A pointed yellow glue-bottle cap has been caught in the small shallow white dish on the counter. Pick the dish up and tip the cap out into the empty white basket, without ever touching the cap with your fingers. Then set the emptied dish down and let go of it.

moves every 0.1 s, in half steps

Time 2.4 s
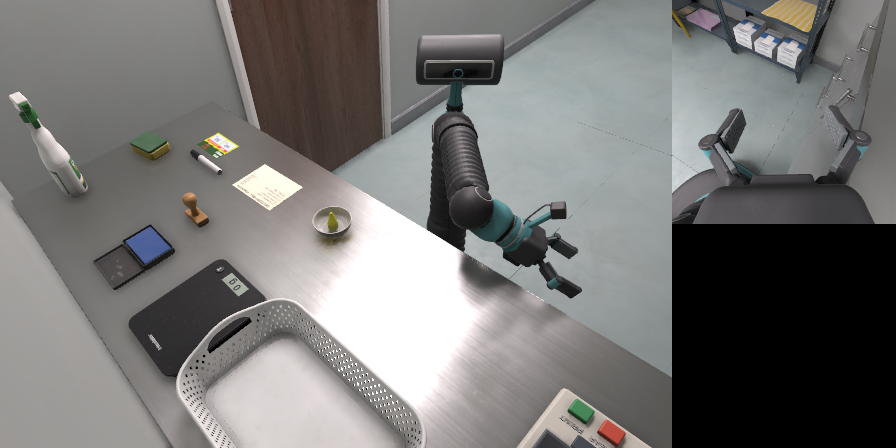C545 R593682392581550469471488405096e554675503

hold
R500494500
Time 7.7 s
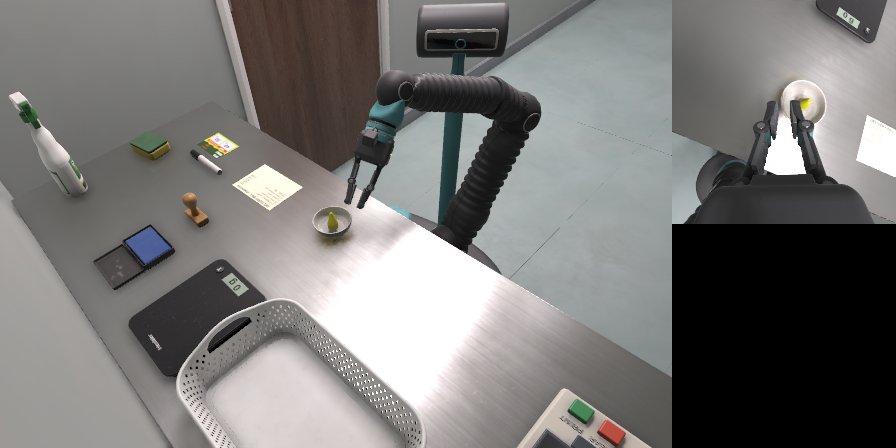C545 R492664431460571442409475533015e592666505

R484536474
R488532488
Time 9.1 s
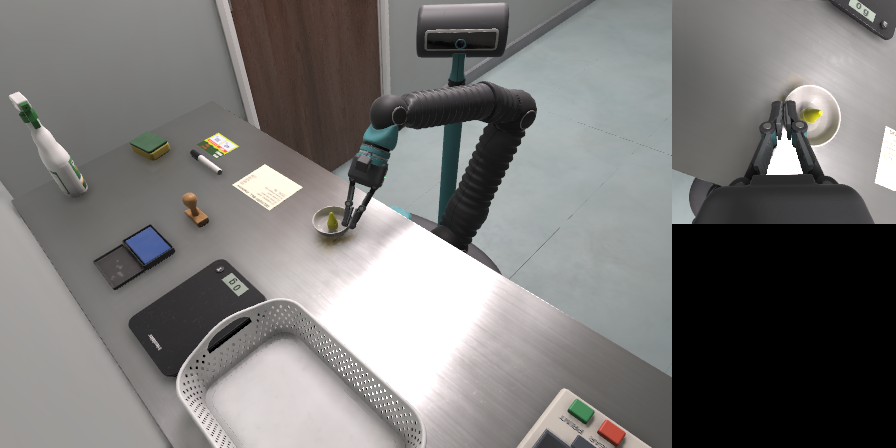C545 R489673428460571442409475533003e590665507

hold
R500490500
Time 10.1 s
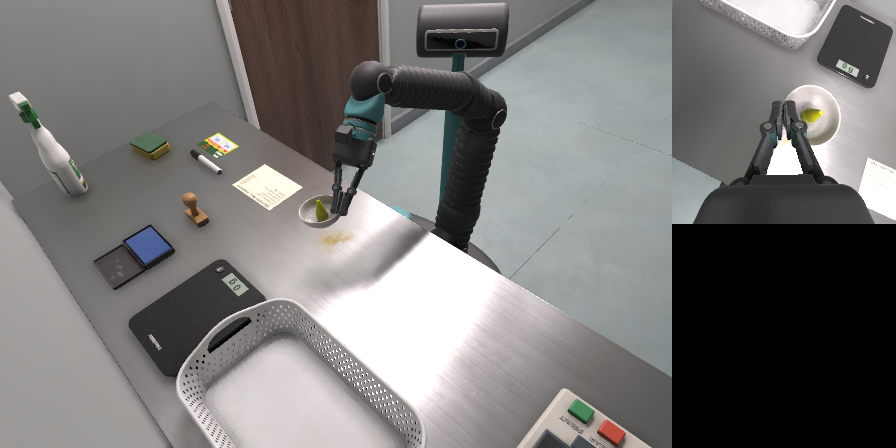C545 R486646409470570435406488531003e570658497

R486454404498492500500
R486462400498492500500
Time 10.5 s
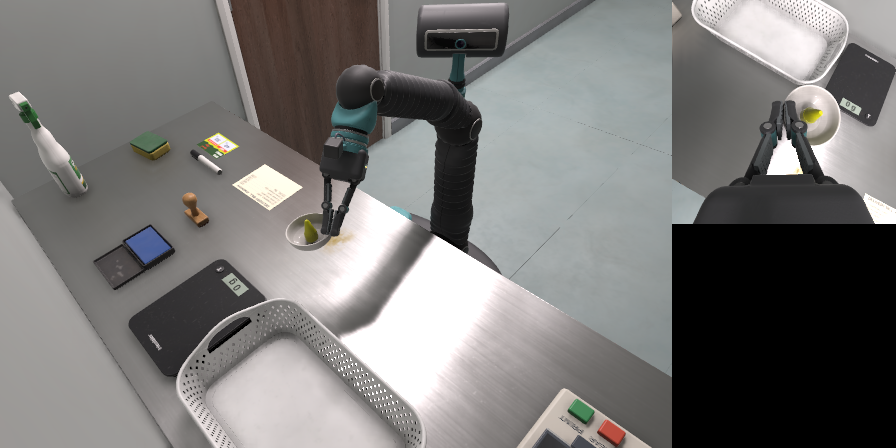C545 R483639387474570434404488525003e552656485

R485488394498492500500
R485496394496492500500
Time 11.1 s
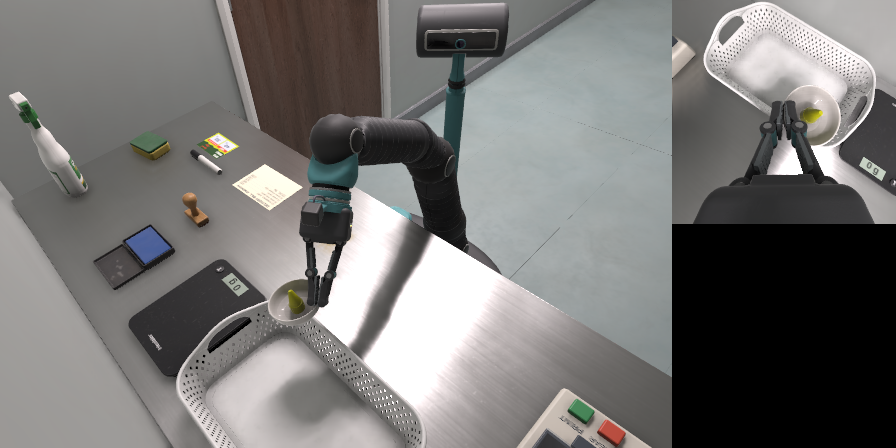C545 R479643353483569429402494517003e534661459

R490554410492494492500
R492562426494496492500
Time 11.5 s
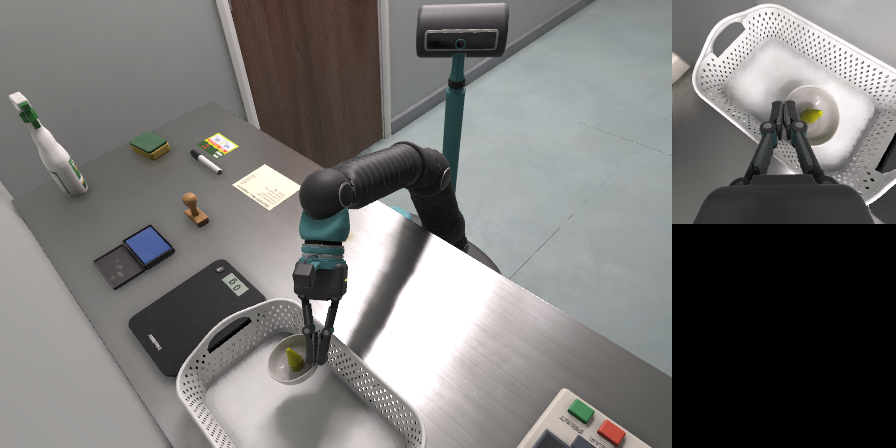C545 R478655339489567427401499515002e530663451

R500522486
hold
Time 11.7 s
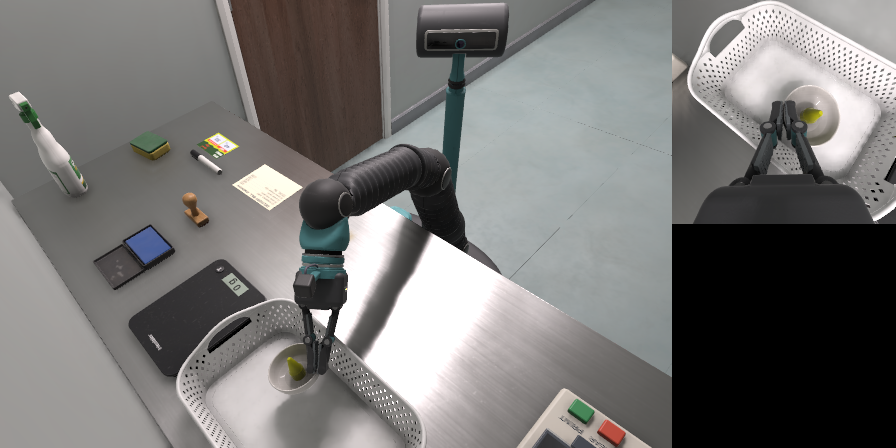C545 R478657338489567427401500514002e530663451

hold
hold
R496492506494504490500
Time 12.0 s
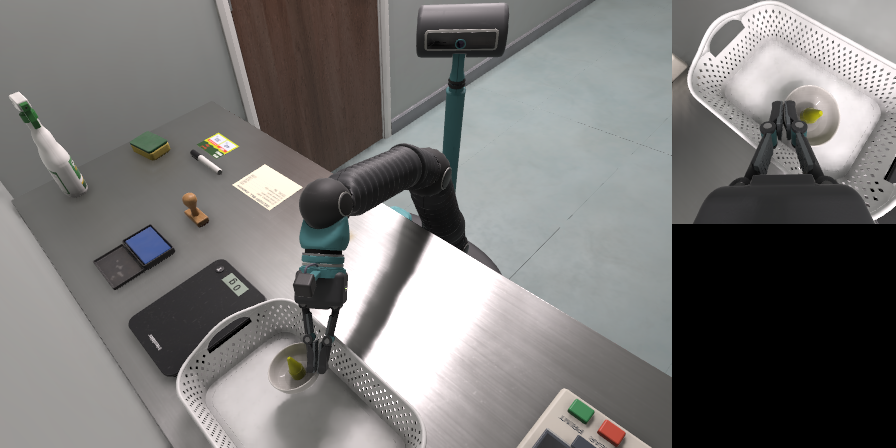C545 R477657338489567427401500514002e530663451

R490484510490506480500
R486480514486506474500
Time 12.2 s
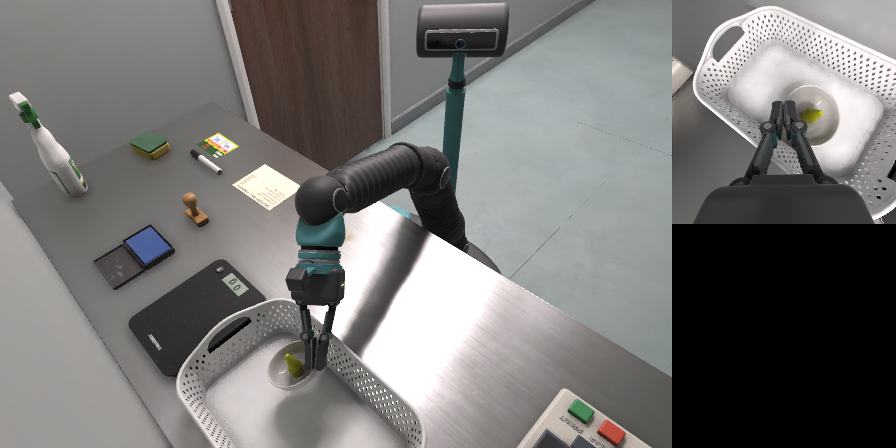C545 R477655339492565424402507517002e530663452

R484480514482508470500
R482478514480508466500
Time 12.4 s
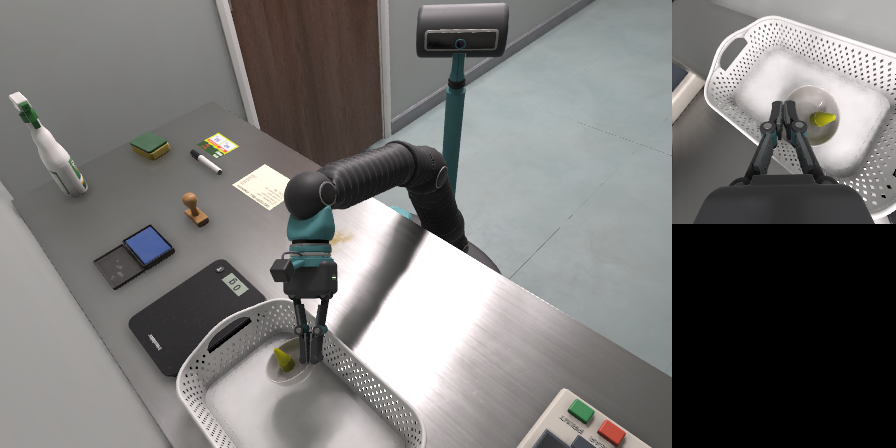C545 R475653340497561421404519518002e529663454

R482478516480508466500
R482480516480508468500
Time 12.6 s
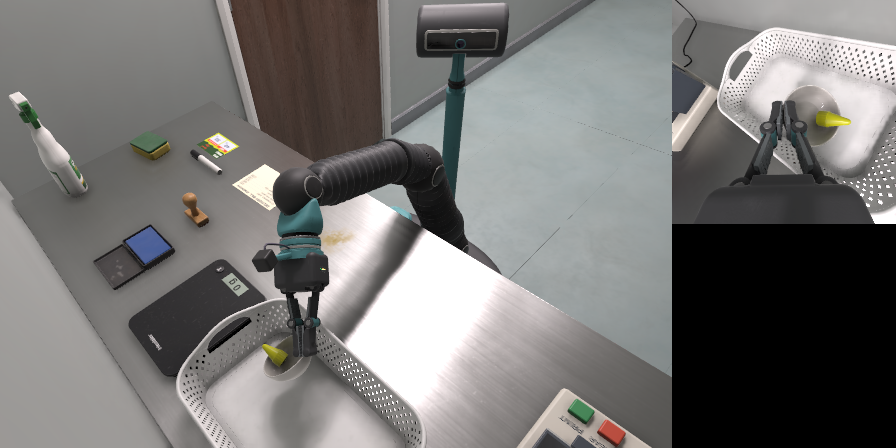C545 R473651342502555417408533519002e527663455

R484480516478510470500
R482482514478510468500
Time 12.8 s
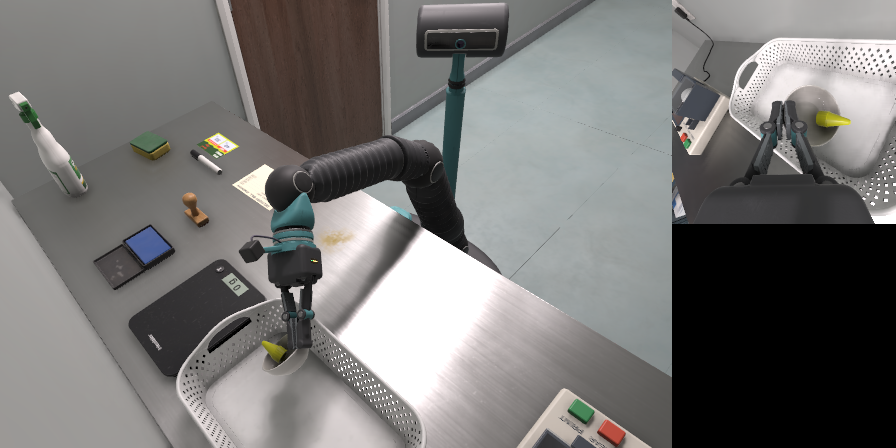C545 R471649343505548412413545519002e528662458

R482484516478508468500
R482484518478508470500
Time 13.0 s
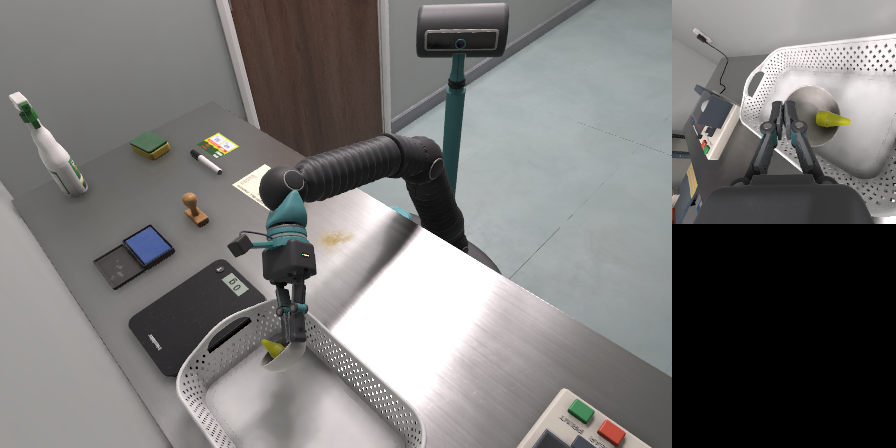C545 R469647345508540409420557518002e528661460

R484486516478508470500
R484488516476508470500
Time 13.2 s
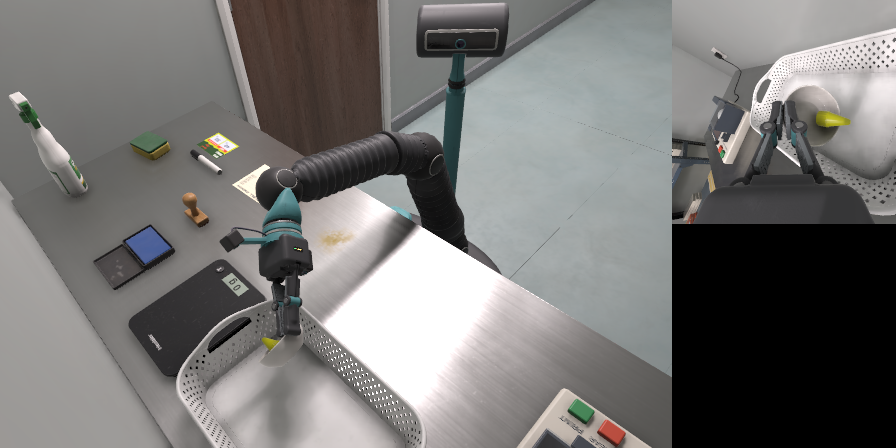C545 R467646347509532406427567515002e529661463

R484488516476510470500
R484490516476510470500
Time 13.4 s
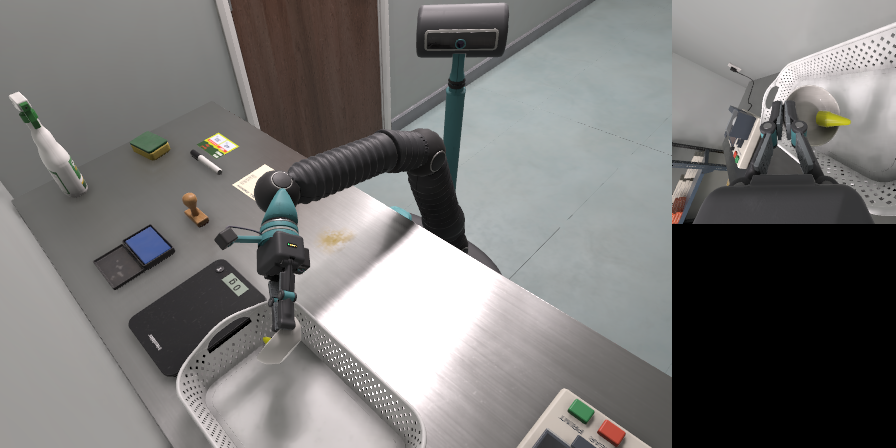C545 R465644348509522403436576511002e530660465

R486492514476508472500
R486492514474508472500
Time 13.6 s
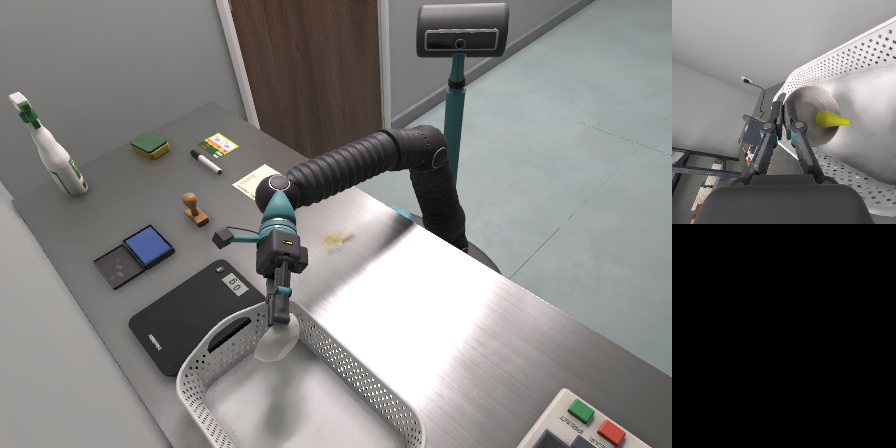C545 R464644350508512401445583506002e531659467

R486494514474508472500
R488496516474510472500
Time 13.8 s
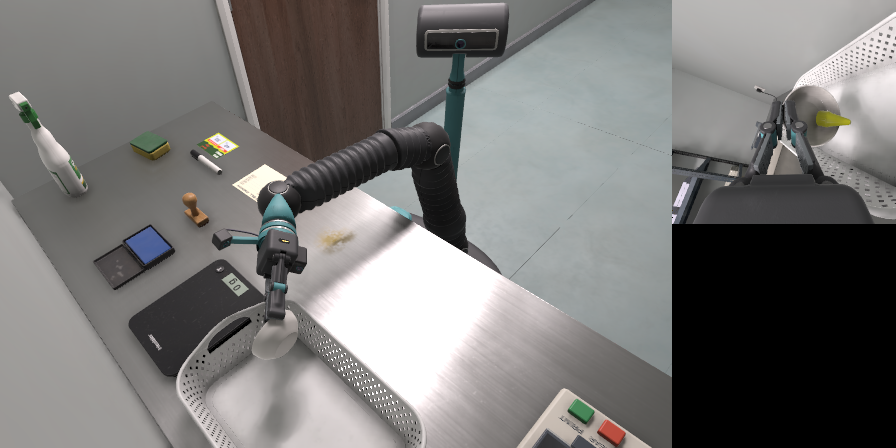C545 R462643351506502400454589499002e533659469

R488498514474510472500
R492500510476508476500
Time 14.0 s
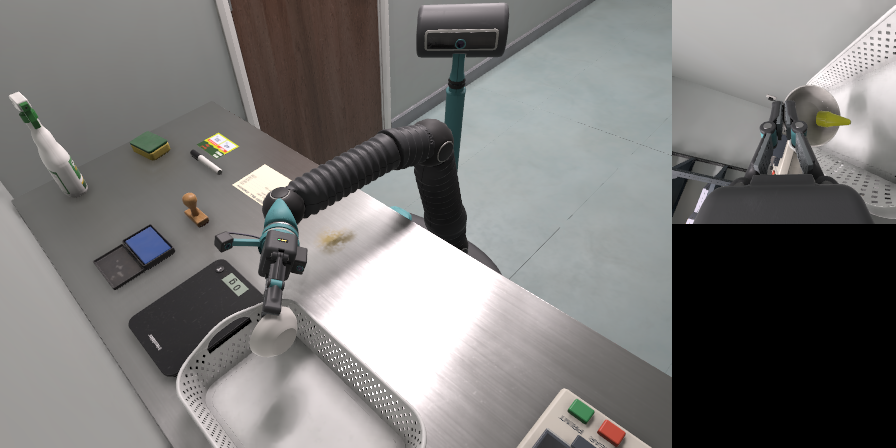C545 R461643353502492400464593492002e535658471

R492500508480506482500
R496500504490502490500
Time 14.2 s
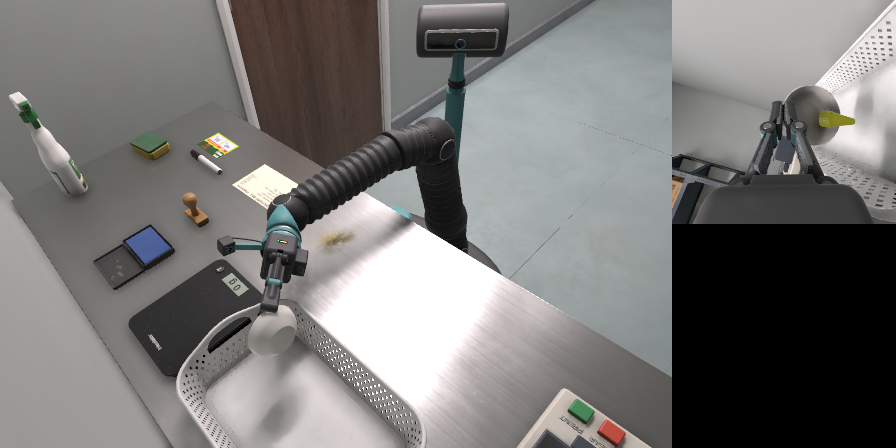C545 R460643354498485401470594486002e536658472

R498500502496500496500
hold
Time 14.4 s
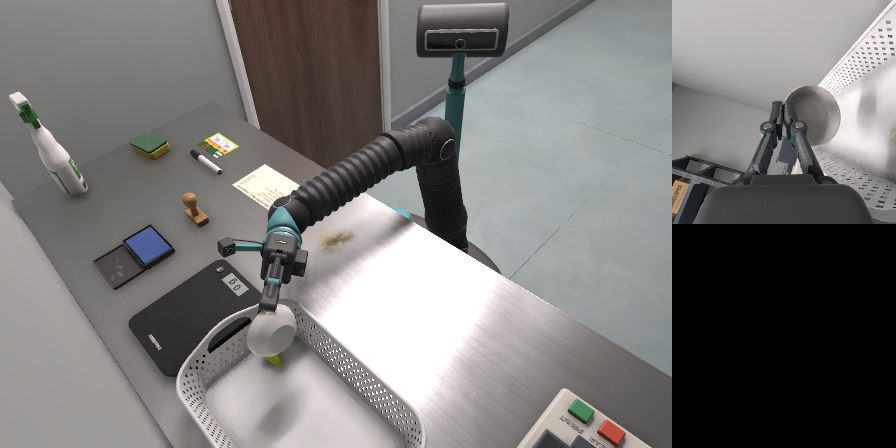C545 R460643354498483401472595484002e536658472

hold
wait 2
R502498500
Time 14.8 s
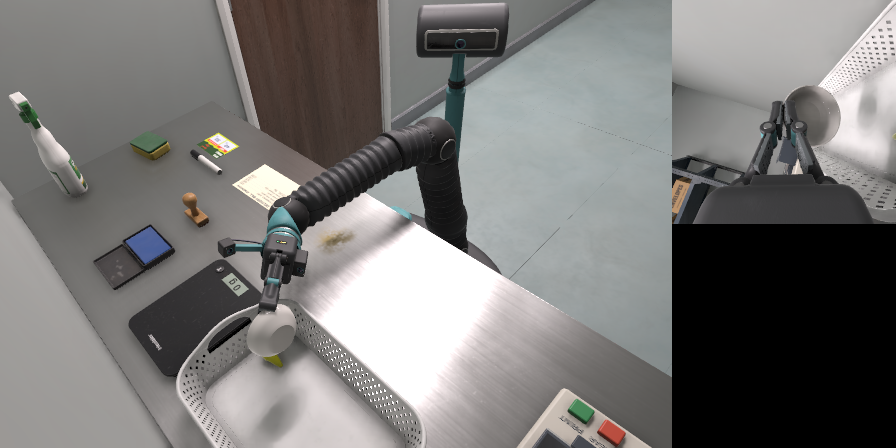C545 R460643354498483401472595484002e536658472

R504498498
hold
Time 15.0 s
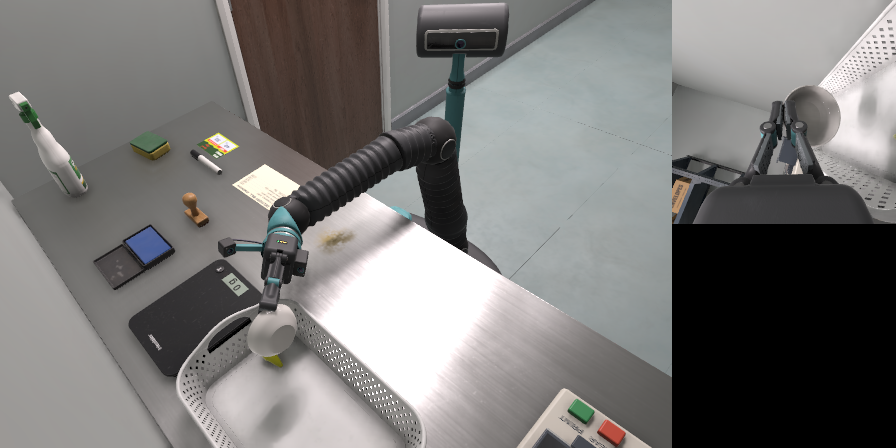C545 R460643354498483401472595484002e536658472

hold
hold
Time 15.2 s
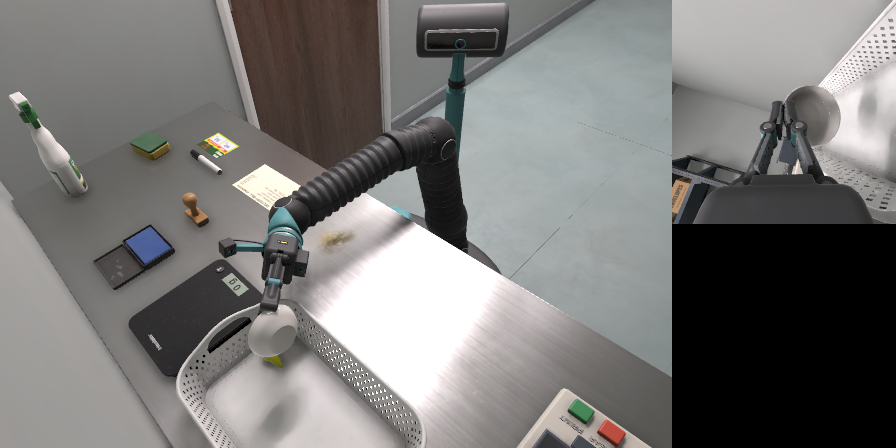C545 R460643354498483401472595484002e536658472

R502494502508500508500
R508488506514500518500
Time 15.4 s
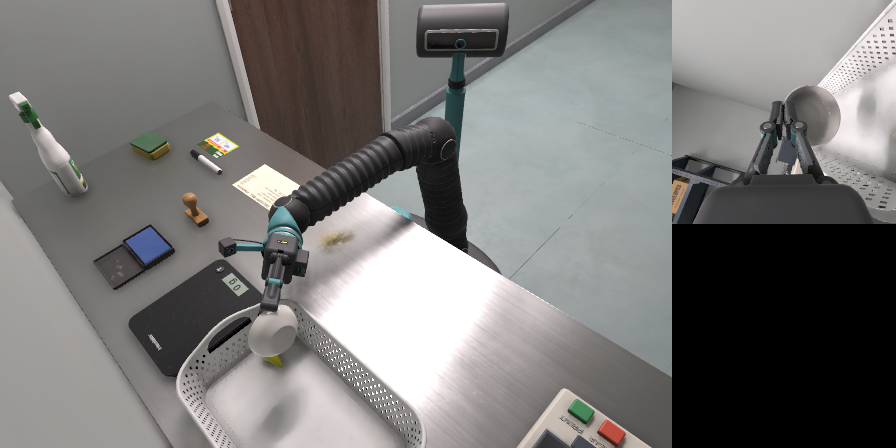C545 R460642354499485401470594486002e536658472

R514480518520500524500
R518474528522500528500
